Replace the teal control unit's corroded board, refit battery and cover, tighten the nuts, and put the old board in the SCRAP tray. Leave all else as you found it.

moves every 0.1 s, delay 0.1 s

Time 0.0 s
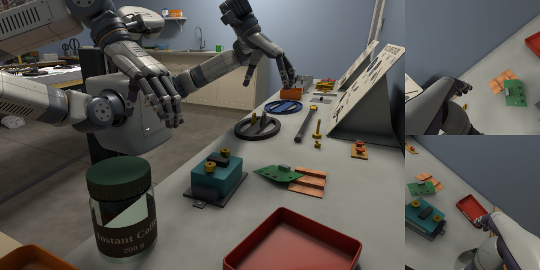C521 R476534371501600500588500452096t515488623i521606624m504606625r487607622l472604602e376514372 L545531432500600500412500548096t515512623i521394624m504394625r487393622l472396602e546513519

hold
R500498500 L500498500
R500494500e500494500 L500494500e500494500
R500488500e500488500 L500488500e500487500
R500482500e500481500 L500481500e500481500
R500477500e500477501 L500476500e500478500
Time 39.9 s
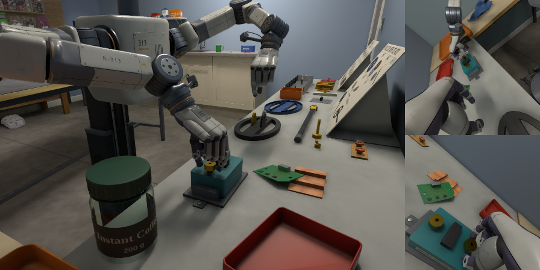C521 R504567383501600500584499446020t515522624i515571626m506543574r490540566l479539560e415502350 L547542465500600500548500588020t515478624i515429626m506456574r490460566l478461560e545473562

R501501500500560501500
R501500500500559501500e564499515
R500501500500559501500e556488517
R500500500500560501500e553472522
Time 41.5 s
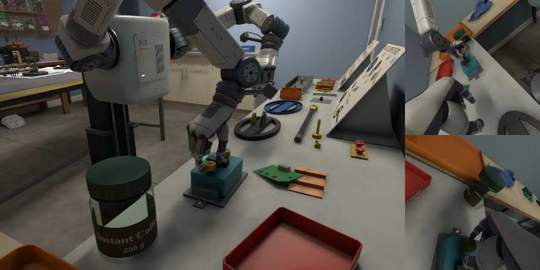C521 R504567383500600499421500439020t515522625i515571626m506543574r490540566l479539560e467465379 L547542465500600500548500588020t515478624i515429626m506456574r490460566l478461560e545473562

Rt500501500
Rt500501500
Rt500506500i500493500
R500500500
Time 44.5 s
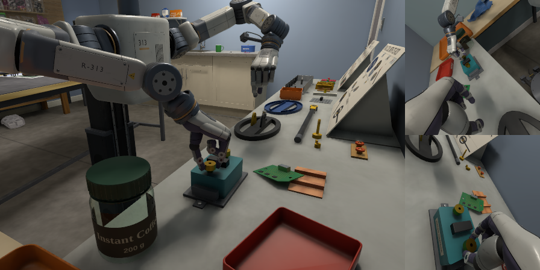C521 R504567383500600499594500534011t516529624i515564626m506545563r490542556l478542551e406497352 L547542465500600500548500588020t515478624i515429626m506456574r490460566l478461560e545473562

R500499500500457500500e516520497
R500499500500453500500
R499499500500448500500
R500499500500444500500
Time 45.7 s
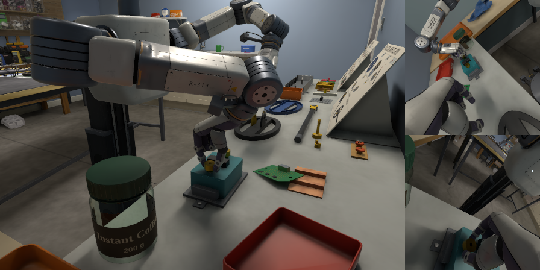C521 R504567383501600501419500559011t516529624i515564626m506545563r490543556l478542551e448505355 L547542465500600500548500588020t515478624i515429626m506456574r490460566l478461560e545473562

R500497500498441500500e524474514
R500496500498442500500e519470513
R500496500499452500500e510480508
R500496500499464500500e504494503
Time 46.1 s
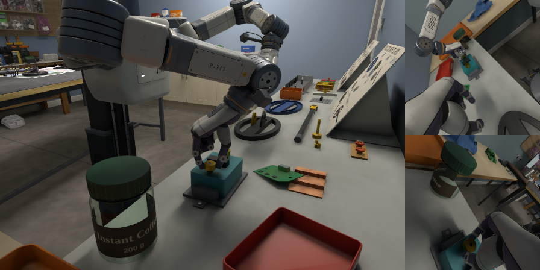C521 R504567383500600500401500485011t516529624i515564626m506545563r490543556l478542551e458497360 L547542465500600500548500588020t515478624i515429626m506456574r490460566l478461560e545473562

R500495500499474499500e495518495
R500495500499484499500e495521495
Re495513496
hold
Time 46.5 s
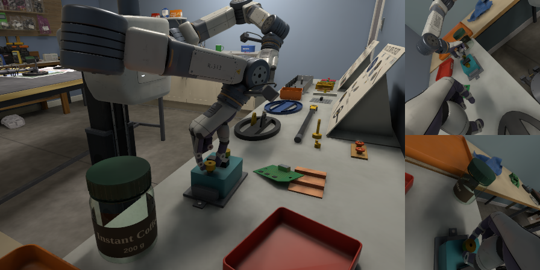C521 R504566383500600500410500456011t515528624i515564626m506545563r490543556l478542551e457501360 L547543465500600500548500588020t515478624i515429626m506456574r490460566l478461560e545473562

hold
Ri503482494
R501497501500502500500t500508498i501491498
R501498501500504500500t500499500i500501500e501494501
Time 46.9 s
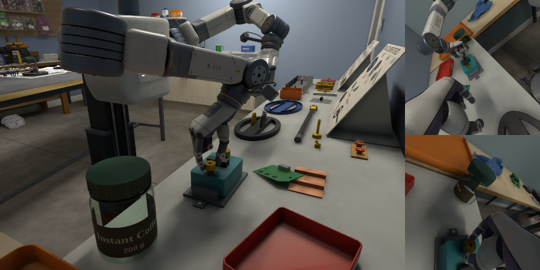C521 R504566383500600500410500456011t515528624i515564626m506545563r490543556l478542551e457502360 L547542465500600500548500588020t515478624i515429626m506456574r490460566l478461560e545473562

R500499501500508500500t500497500i500502500e502489502
R500499500500514500500t500495500i500503500e503487503
R500501500500523501500t500494500i500505499m500499503r500499502l500499502
R500502500500532501500t500497500i500505499m500499506r501497504l500499503
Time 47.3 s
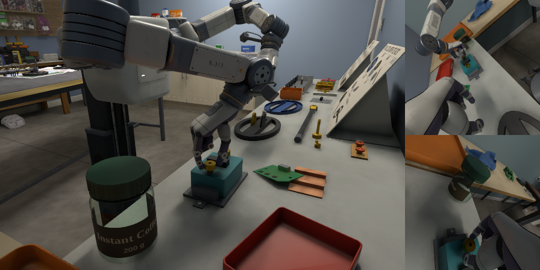C521 R504566383500600500405500469017t515524624i515568626m506545563r490543556l478542551e458498360 L547542465500600500548500588020t515478624i515429626m506456574r490460566l478461560e545473562

R500502500500542500500i500502499m500500506r500498506l501497504e494506496
R499501499500550500500m500500506r500500504l501499505
R499500499500555500500i500499500m500500505r500500503e481504490
R499500500500555500500m500499504r500500502l500501503
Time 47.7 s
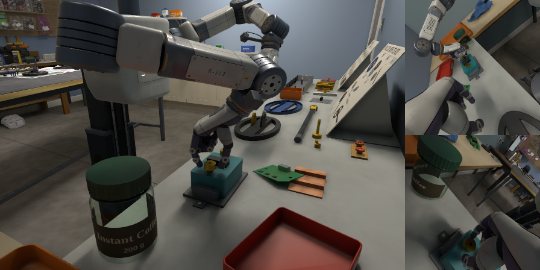C521 R504566383499600500404500527020t515522624i515571625m506544571r490541562l479539557e456500359 L547542465500600500548500588020t515478624i515429626m506456574r490460566l478461560e545473562

R500500500500555499500m500500502r500500502l500500502
R500500500500556499500m500500501r500500502e462504485
R499500499500555500500r500500502
R499499499500555500500e454500487
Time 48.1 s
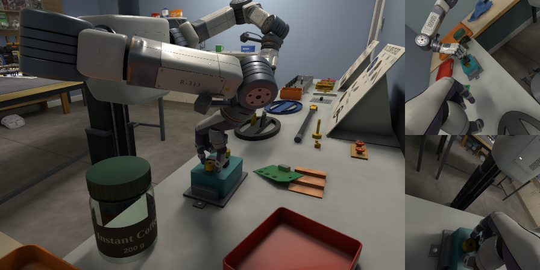C521 R504567383500600499449500586020t515522624i515571625m507543573r490541565l478539559e445502354 L547542465500600500548500588020t515478624i515429626m506456574r490460566l478461560e545473562

R499500500500555500500m500500501l501500501 Le501502501
R500500500500556499500e450498492
R500501501500555499500 Le500503501
R500499501500555499500
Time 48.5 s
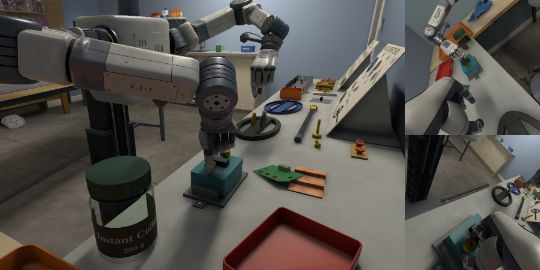C521 R504567383499600500520501598020t515522624i515571625m507543574r490541566l479539560e427502351 L547543465500600500548500588020t515478624i515429626m506456574r490460566l478461560e546474562

R499499501500552499500
R499501500500549499500
R499500501500545500500
R500499501500541500500
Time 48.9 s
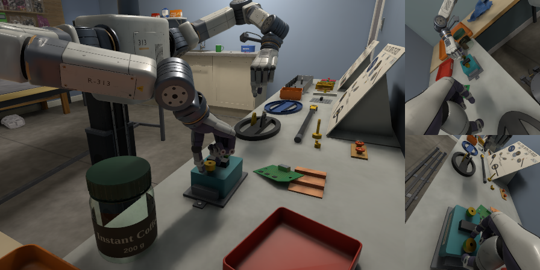C521 R504567383500600500578500562020t515522624i515571625m507543574r490541566l479539560e410501351 L547542465500600500548500588020t515478624i515429626m506456574r490460566l478461560e546473562

R500500501500540500500
R500500501500540500500e491507500
R500500500500540500500e497514499
R501500499500541500500e505516498
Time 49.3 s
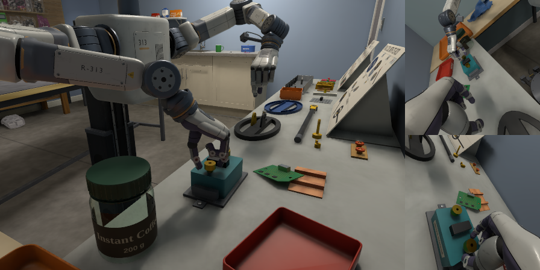C521 R504567384499600500599501514020t515522624i515571625m507543574r490541566l479539560e404501352 L547542465500600500548500588020t515478624i515429626m506456574r490460566l478461560e546473562

R501500499499540500500
R501499500499536499500
R501499500499524499500
hold
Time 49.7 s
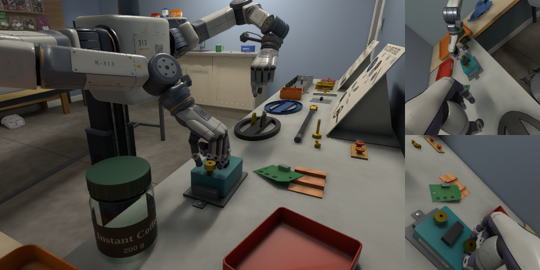C521 R504566383500600500593500464020t515522624i515571625m507543574r490541566l479539560e408506351 L547542465500600500548500588020t515478624i515429626m506456574r490460566l478461560e546473562

hold
hold
hold
Rt500505500i500496500
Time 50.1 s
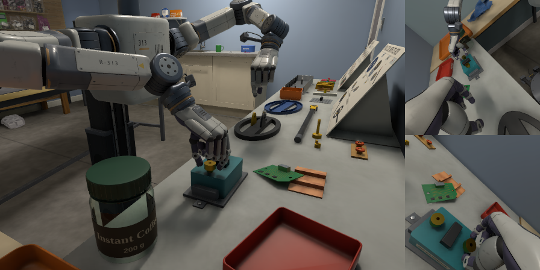C521 R504566383500600499592500460020t515522624i515571625m507543574r490541566l479539560e410506351 L547542465500600500548500588020t515478624i515429626m506456574r490460566l478461560e546473562

hold
Rt500504500i500496500
Rt500504500i500496500
Rt500504500i500496500
Rt500501500i500499500
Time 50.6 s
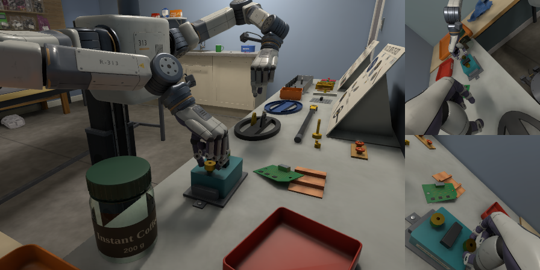C521 R504566383500600499592500460012t515527624i515567625m507543574r490541566l479539560e410506351 L547542465500600500548500588020t515478624i515429626m506456574r490460566l478461560e546473562

Rt500506498i501494498m500500499r500500499l500500499
Rt501513496i502487496m500500497r500500497l500500497
R500500500501498500500t501516495i502484495
R500500500501486500500m500500497r500500497l501500497
R500500500500472500500t501516496m500500497r500500497
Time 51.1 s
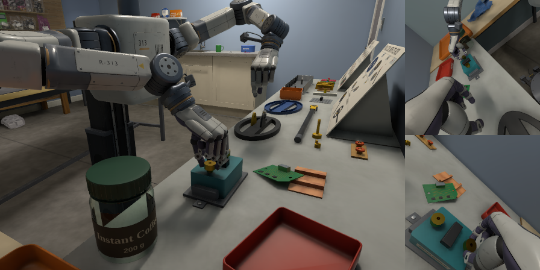C521 R504567383500600500592500462010t515529624i515565625m507543572r490540563l479539557e410506351 L547542465500600500548500588020t515478624i515429626m506456574r490460566l478461560e546473562

R500500500500463500500m500500497l501500498
R500500500500460500500m500500497r500500497l500500498
R500500500500459500500
R500500499500459500500m500500497r500501497l500500498
